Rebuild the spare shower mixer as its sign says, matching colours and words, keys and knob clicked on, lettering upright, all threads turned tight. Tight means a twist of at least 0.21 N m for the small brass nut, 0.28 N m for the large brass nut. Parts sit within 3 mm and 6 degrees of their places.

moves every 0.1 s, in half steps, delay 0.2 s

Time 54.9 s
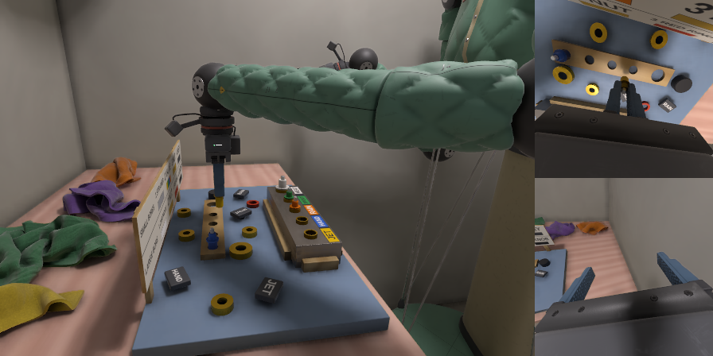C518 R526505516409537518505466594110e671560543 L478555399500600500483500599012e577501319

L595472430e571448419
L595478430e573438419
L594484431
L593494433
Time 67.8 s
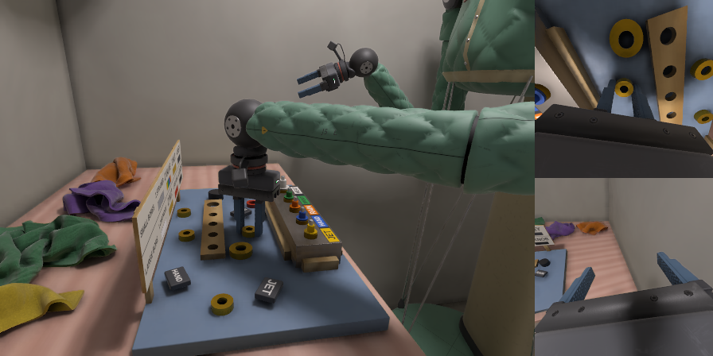C518 R526505516409537518505466594110e671560543 L492570388500600500405500533029e595510315

L542430513500432500500
L560434517500426500500
L572446521500424500500
L574462521500428500500e542528509
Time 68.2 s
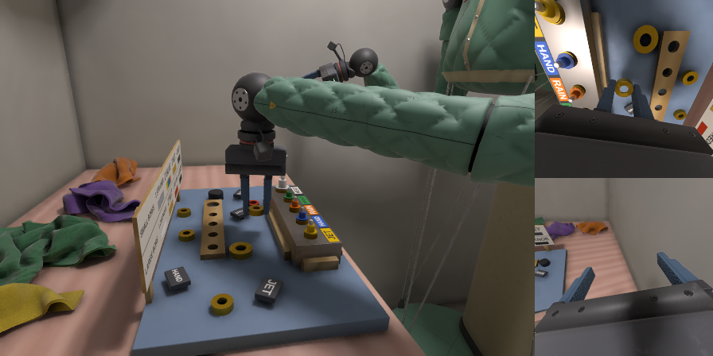C518 R526505516409537518505466594110e671560543 L498558389499600500400500493029e601512314

L566482520498446499500e536524508
L549496514499466497500e528518506
L526504510501482498500
L511502505
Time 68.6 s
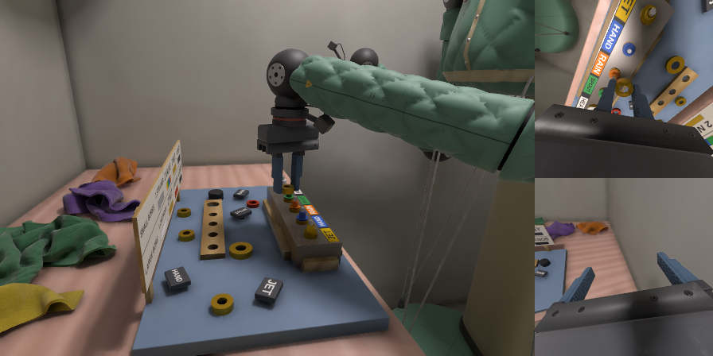C518 R526505516409537518505466594110e671560543 L513552394500600500415500447029e610517315

hold
hold
hold
L503508504
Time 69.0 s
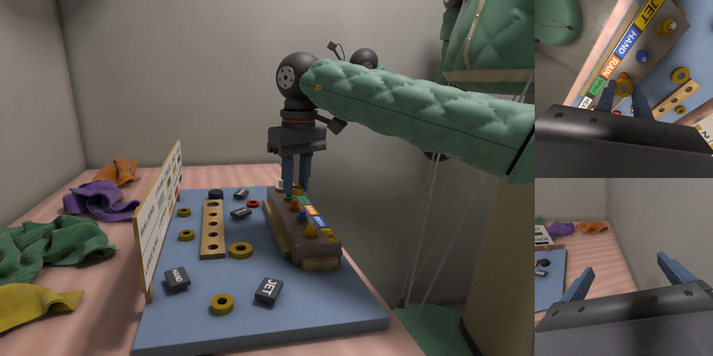C518 R526505516409537518505466594110e671560543 L514553394500600500417500445029e611518316

L503520504
L503528504
L502528501
L502524501
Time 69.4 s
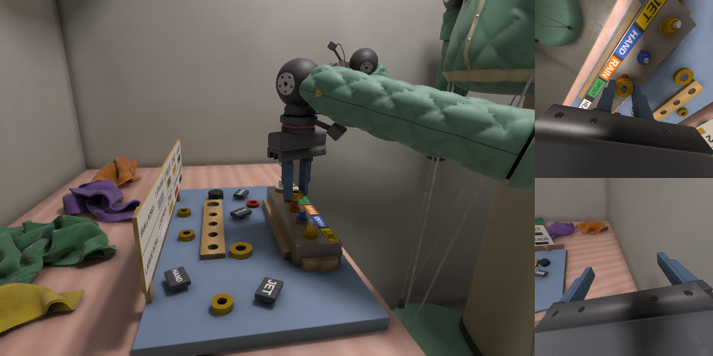C518 R526505516409537518505466594110e671560543 L515557394500600500416500445029e612519316

L502518501499502502500
L502508501499510502500
L502500501500524500500
L502500501500554500500
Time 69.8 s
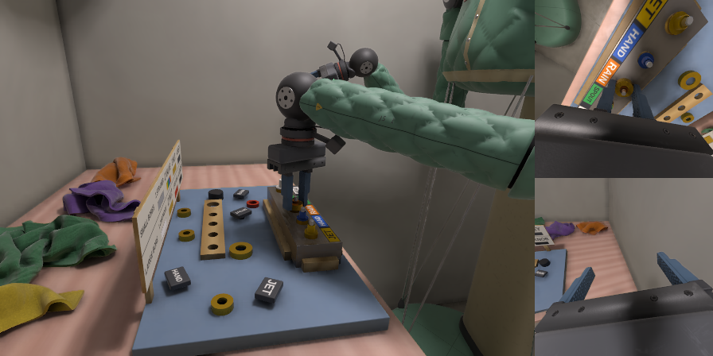C518 R526505516409537518505466594110e671560543 L515561394500600500415500448029e613520317

L502500501499582502500e470452466
L502500501499600502500
L502500501500610500500
L500500500500618500500
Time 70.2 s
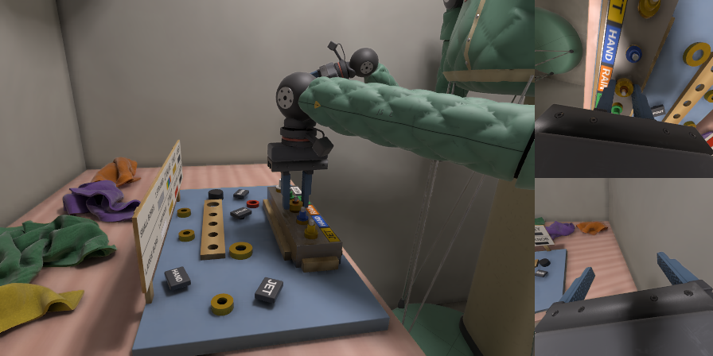C518 R526505516409537518505466594110e671560543 L515561394500600500400500510029e608511310

L500500500499616502500
L500500500499618502500
L500498500500618500500
L500498500500618500500
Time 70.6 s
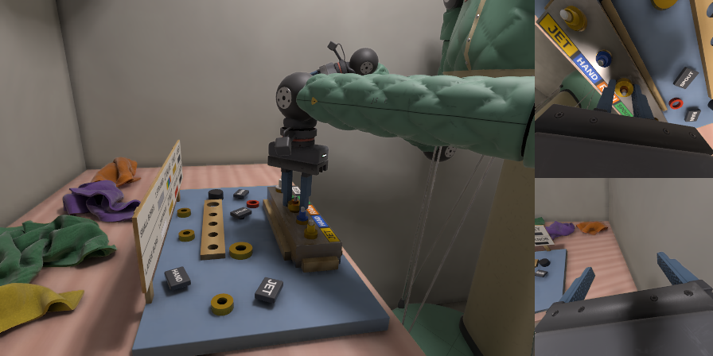C518 R526505516409537518505466594110e671560543 L515561394500600500443500582029e602500304

L502498501500618500500
L502498501500618500500
L501498503500614500500
L501498503500618500500e476464489
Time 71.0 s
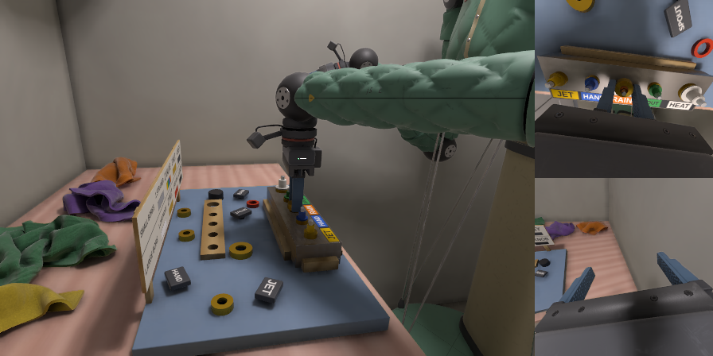C518 R526505516409537518505466594110e671560543 L515561394500600500515500599029e598492301

L501498503500620500500
L501498503500616500500
L501498503500612500500
L503498504500612500500
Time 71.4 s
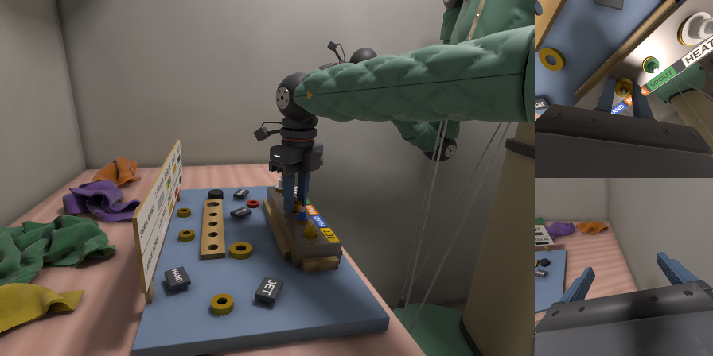C518 R526505516409537518505466594110e671560543 L514561394500600500590500544029e594485298

L503498504500612500500
L504498502500610500500
L504498502500610500500
L504498502500610500500
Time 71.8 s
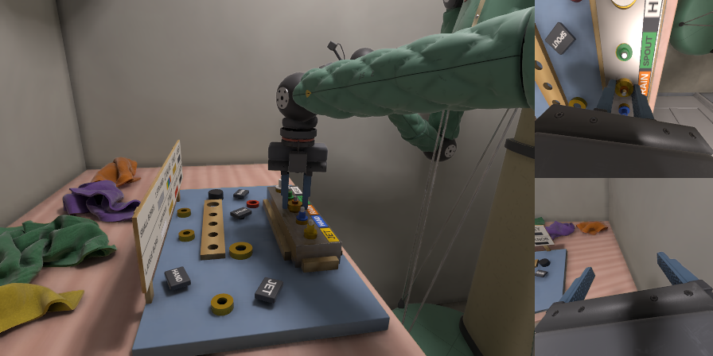C518 R526505516409537518505466594110e671560543 L514561394499600500596501473029e591480297

L504498502500610500500
L505498503498610499500
L505498503498612499500
L504498502500610500500
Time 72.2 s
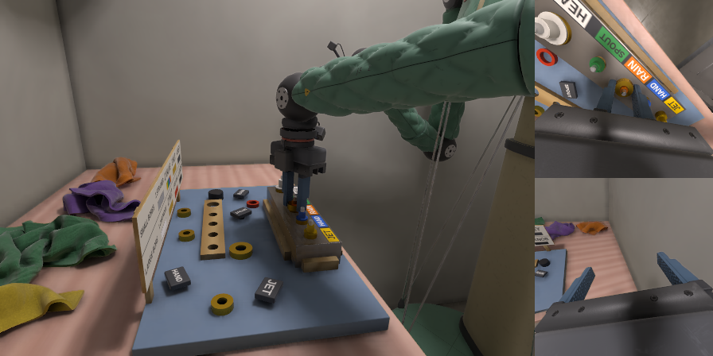C518 R526505516409537518505466594110e671560543 L514561394499600500536500407029e589476297

L504498500498612499500
L504498500498604499500
L504498500498598499500
L504498500498582499500
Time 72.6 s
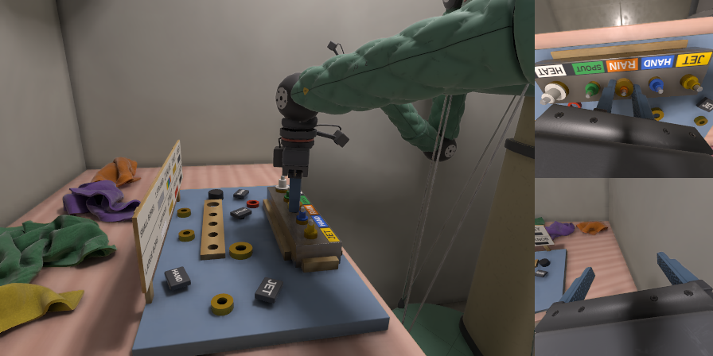C518 R526505516409537518505466594110e671560543 L514561394500600500458500409029e587472296

L504498500498560499500
L504498500498536499500
L504496500500514500500
hold
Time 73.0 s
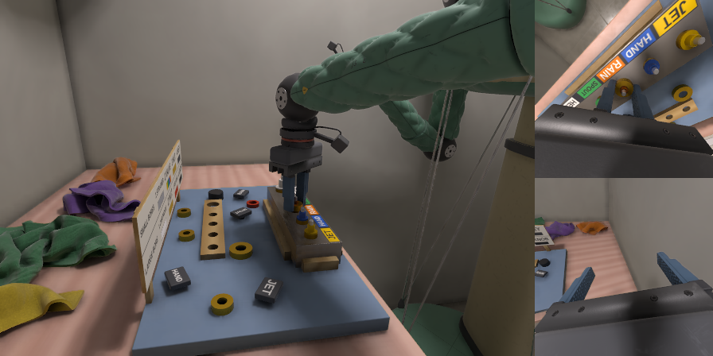C518 R526505516409537518505466594110e671560543 L514561394500600501427500432029e585471296

hold
L503496499498490499510
L502498501498474499507
L502498501500448500500e498506504
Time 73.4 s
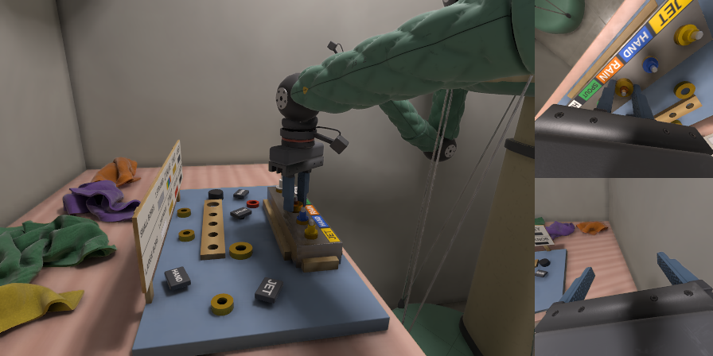C518 R526505516409537518505466594110e671560543 L514561394500600500430500429029e585471296

L504496502500422500500
L502496501498404499500
L501496503497394501500
L502496501499390502500
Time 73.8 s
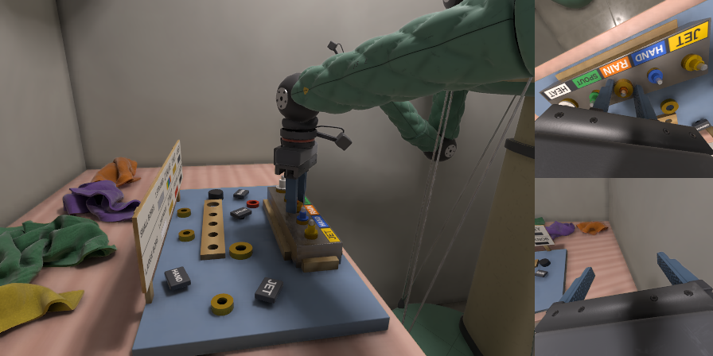C518 R526505516409537518505466594110e671560543 L515561394500600500473501404036e587472296

L502496501500388500500
L504498502500388500500
L504498502500388500500
L502496501500390500500
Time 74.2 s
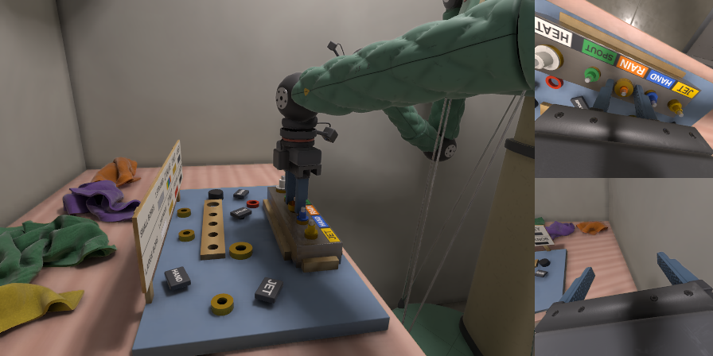C518 R526505516409537518505466594110e671560543 L515561394500600500553500415036e589476297

L501496503500388500500
L501496503498390499500e503520508
L502496501498390499500
L504498502499390502500
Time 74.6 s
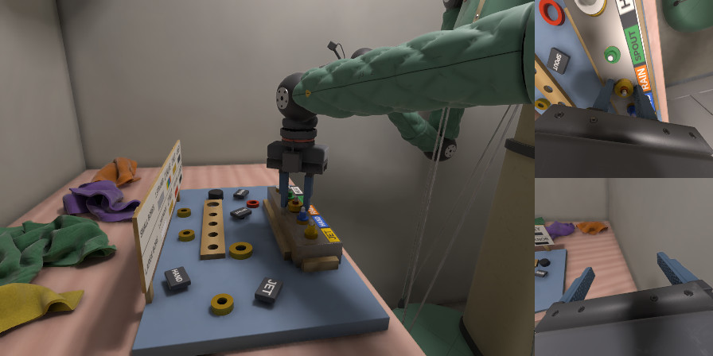C518 R526505516409537518505466594110e671560543 L515561394500600500598500482036e591481297

L504498502499390502500
L502496501500390500500
L501496503500388500500
L501498503500390500500
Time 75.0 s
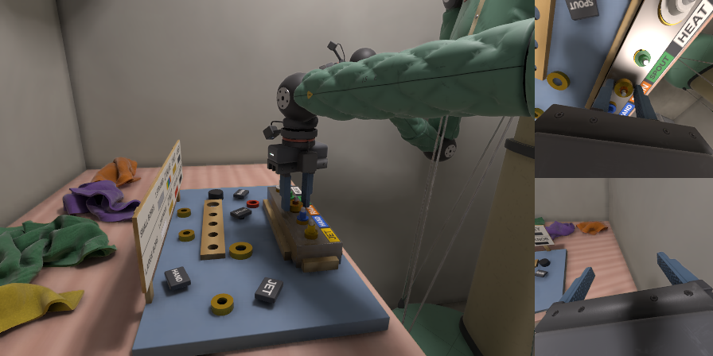C518 R526505516409537518505466594110e671560543 L515561394500600500579500561036e594485298

L504498502500388500500
L502496501500388500500
L502496501500390500500e511530514
L504498502500388500500
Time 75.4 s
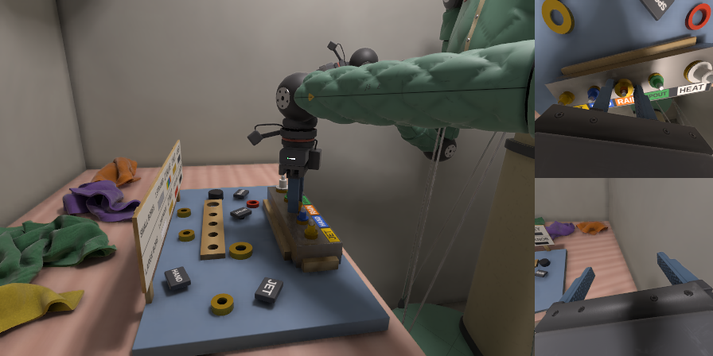C518 R526505516409537518505466594110e671560543 L515561394500600500509500600036e598492300

L504496502500388500500
L501496503498390499500
L501498503497388501500
L502498501499390502500
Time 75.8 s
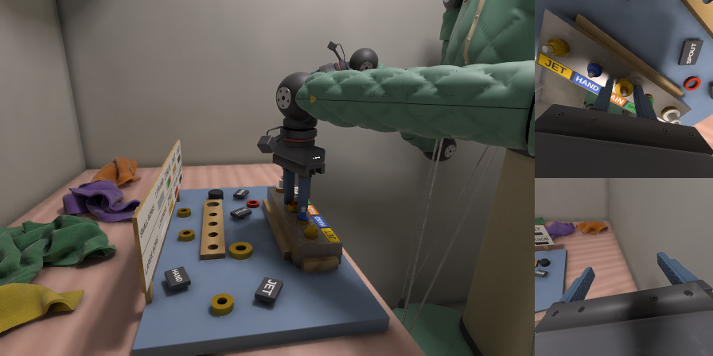C518 R526505516409537518505466594110e671560543 L515561394500600500431500573036e602500304

L504496502499390502500
L503496504500400500500e520544529
L501498503500412500500
L502498501500434500500
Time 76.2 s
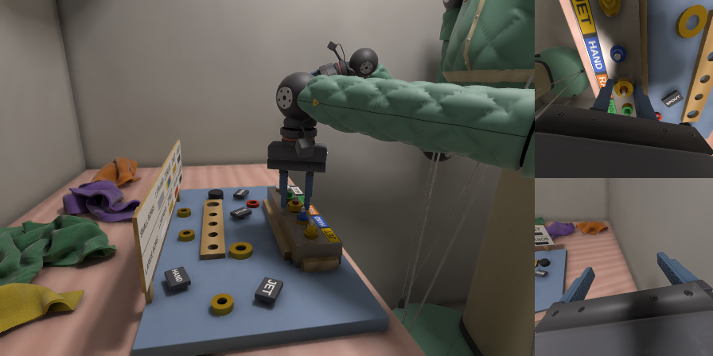C518 R526505516409537518505466594110e671560543 L515561394500600500400500494036e608509309

L502496501499458502500
L502496501497480501500
hold
L501498503500498500500
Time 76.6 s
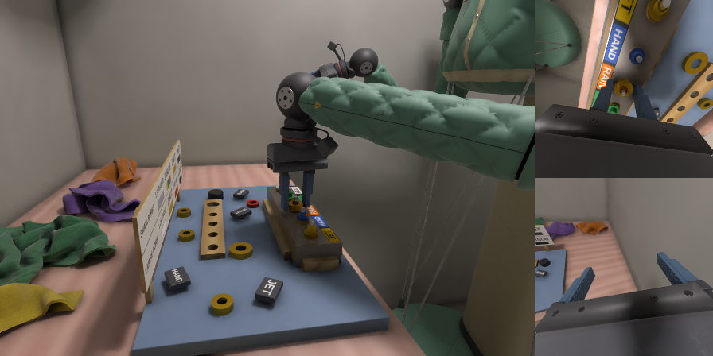C518 R526505516409537518505466594110e671560543 L515561394500600500405500468036e610514313

hold
hold
L502496501500512500486
L502496501500528500500
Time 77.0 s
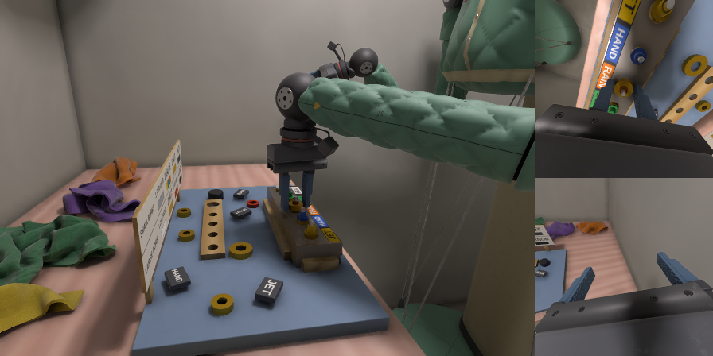C518 R526505516409537518505466594110e671560543 L515561394500600500406500467036e610515313

L502496501500556500500
L502496501500582500500e473456472
L502496501500604500500
L502496501500614500500
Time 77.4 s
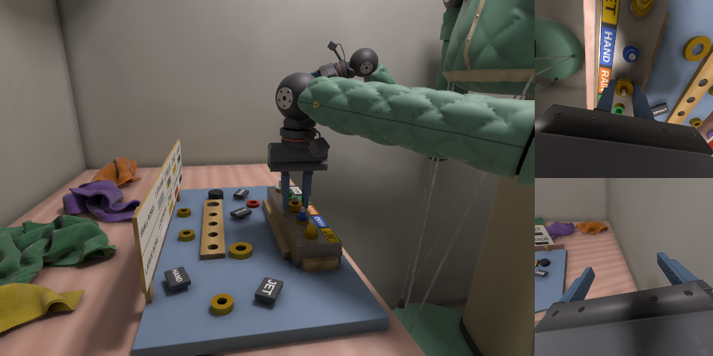C518 R526505516409537518505466594110e671560543 L515561394500600500400500506029e607509309

L502496501500618500500
L502496501500616500500
L502496501500616500500
L502496501500614500500
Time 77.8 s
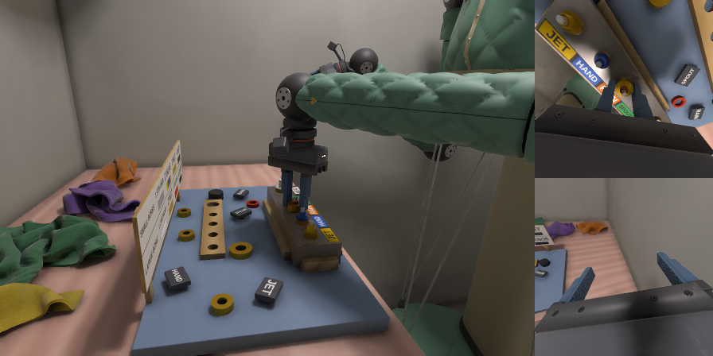C518 R526505516409537518505466594110e671560543 L515561394500600500448500585029e602498303

L502496501500612500500
L502496501500614500500
L502496501500616500500
L501496503500614500500
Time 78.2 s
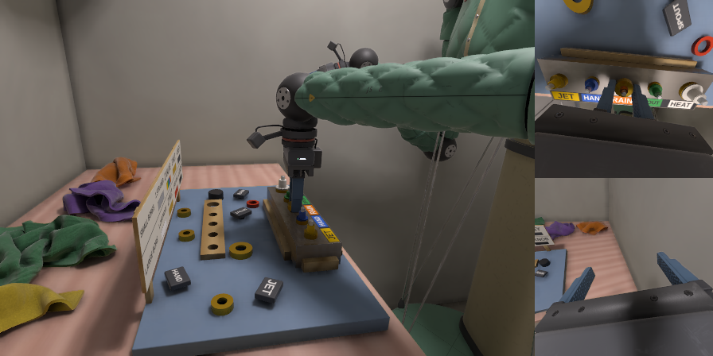C518 R526505516409537518505466594110e671560543 L515561394500600500529500596029e597491300

L501496503500614500500
L503496504500614500500
L504496502500614500500e478470494
L503496504500616500500
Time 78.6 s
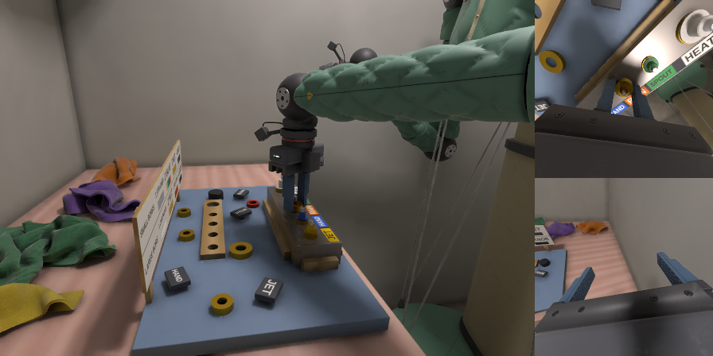C518 R526505516409537518505466594110e671560543 L514561394500600500591500541029e594485298

L504496502500612500500
L504496502500612500500
L504496502500616500500
L504496502500616500500
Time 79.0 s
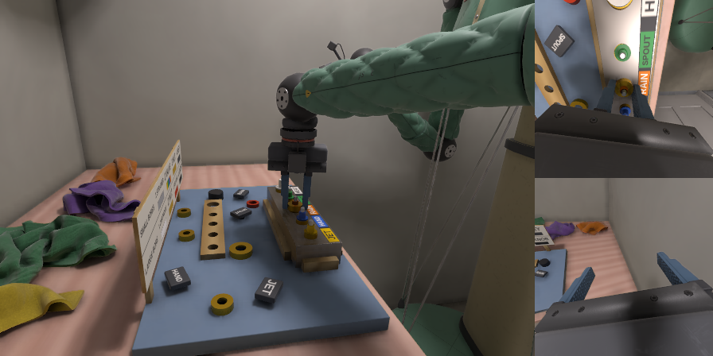C518 R526505516409537518505466594110e671560543 L514561394500600500595500469029e591479297

L504496502500614500500
L504496502500614500500
L504496502500612500500
L504496502500614500500
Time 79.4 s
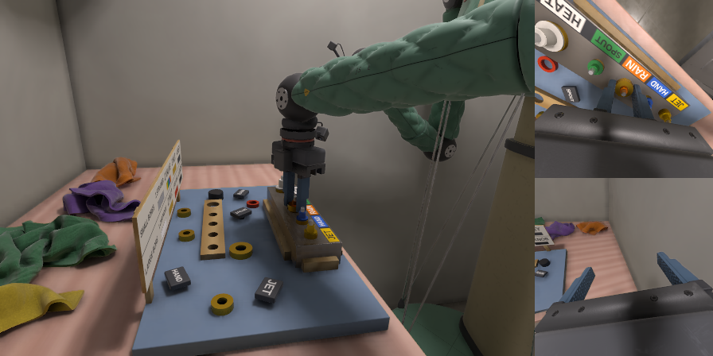C518 R526505516409537518505466594110e671560543 L514561394500600500539500408029e588475296

L504496502500612500500
L504496502500604500500
L504496502500592500500
L504496502500572500500
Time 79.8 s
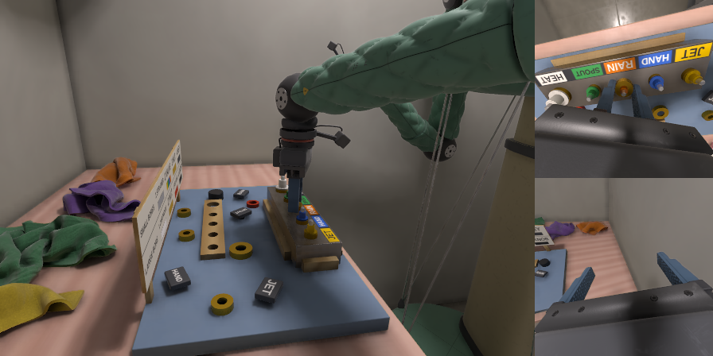C518 R526505516409537518505466594110e671560543 L514561394500600500451500413029e586472296

L504496502500546500500
L504496502500524500500
hold
hold
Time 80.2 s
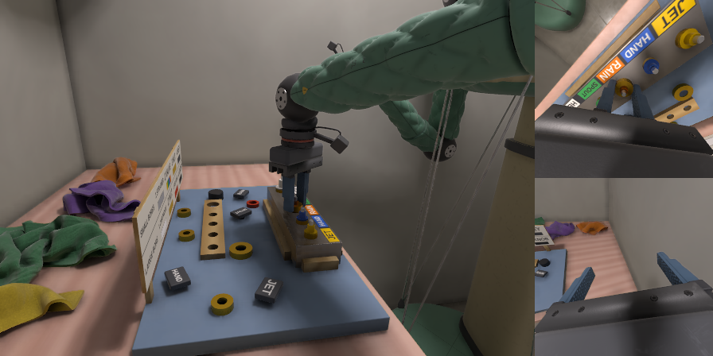C518 R526505516409537518505466594110e671560543 L514562394500600500427500432029e585470296

L504496502500488500510
L504496502500472500507
L502496501500444500500e499504502
L502496501500416500500
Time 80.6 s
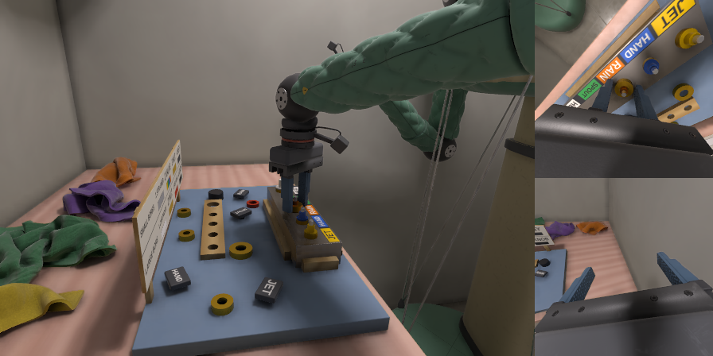C518 R526505516409537518505466594110e671560543 L515561394500600500433500426039e586471296

L502498501500400500500
L503498504500392500500
L501496503498386499500
L502496501498386499500
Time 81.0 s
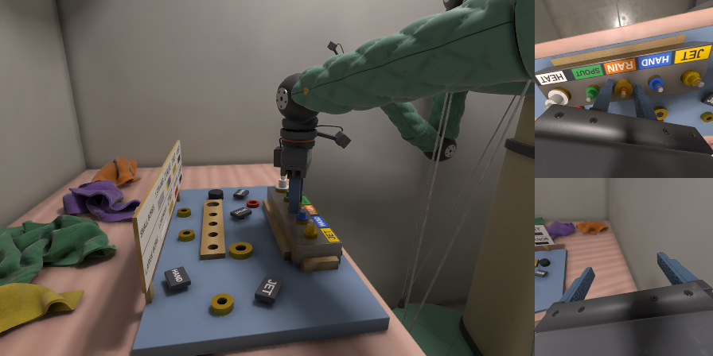C518 R526505516409537518505466594110e671560543 L515561394500600501509501400036e587473296

L502498501499386502500
L502496501499388502500
L504496502500388500500
L504498502500386500500
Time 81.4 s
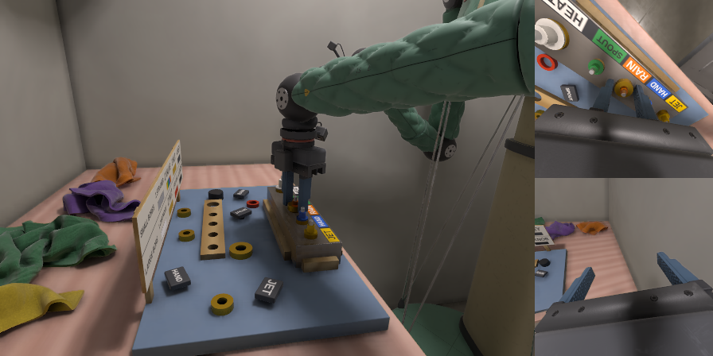C518 R526505516409537518505466594110e671560543 L515561394500600500580500441036e590477297

L501498503500384500500
L501496503500388500500e506520507
L502496501498386499500
L502496501498388499500
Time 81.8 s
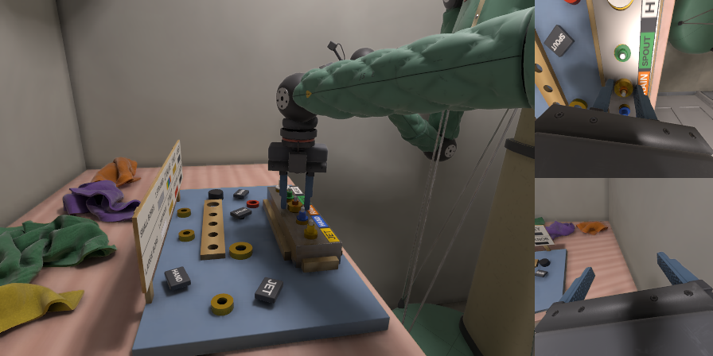C518 R526505516409537518505466594110e671560543 L515561394500600501599500512036e592482298

L502498501500388500500
L502498501499386502500
L504498502499384502500
L503496504500384500500
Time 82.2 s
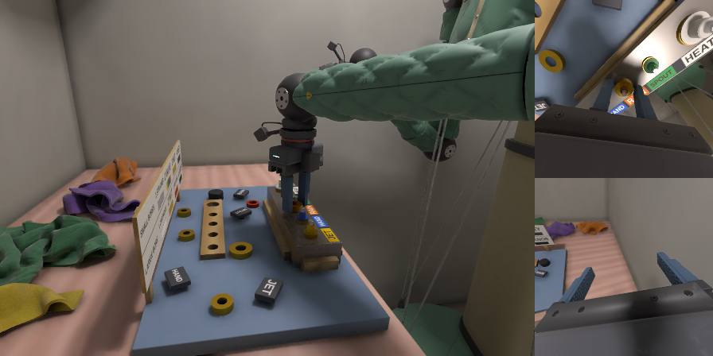C518 R526505516409537518505466594110e671560543 L514561394500600500557500582036e595487299

L501496503500388500500
L502498501500388500500
L502498501500388500500e516532514
L504496502500384500500
